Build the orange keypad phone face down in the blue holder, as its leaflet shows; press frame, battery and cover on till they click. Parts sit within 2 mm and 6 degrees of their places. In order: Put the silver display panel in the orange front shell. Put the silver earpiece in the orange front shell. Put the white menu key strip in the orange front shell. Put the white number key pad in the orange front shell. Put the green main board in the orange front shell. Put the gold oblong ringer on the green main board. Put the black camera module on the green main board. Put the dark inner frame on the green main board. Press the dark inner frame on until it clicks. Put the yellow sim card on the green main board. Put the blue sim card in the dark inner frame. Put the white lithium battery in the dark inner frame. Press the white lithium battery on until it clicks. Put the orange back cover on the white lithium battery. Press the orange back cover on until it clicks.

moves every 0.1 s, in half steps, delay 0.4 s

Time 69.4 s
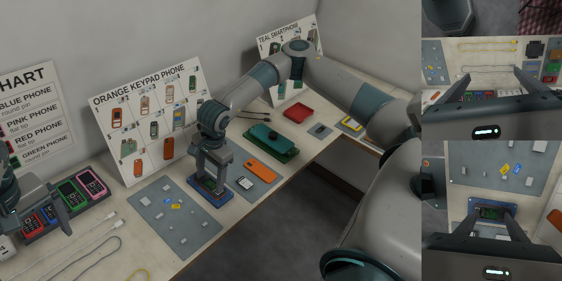C542 R507698414500600500430500572075e571617469 L421652326500600500437500422128e450600247

R419494434500422500500e415500434
R421496435500420500500e417502430
R427500440500422500500e425502432
R441504452499434502500
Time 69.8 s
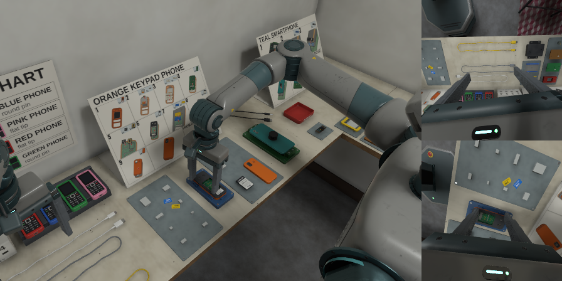C542 R501695409500600500416500555066e564615465 L421651325500600500437500422128e450600247

R459508466499448502500
R476506481499468502500
hold
hold
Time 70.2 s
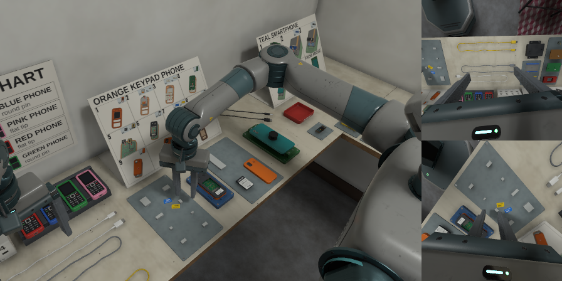C542 R488695399501600500401501513035e551615454 L421651325500600500437500422128e450600247

hold
R503500499
hold
hold
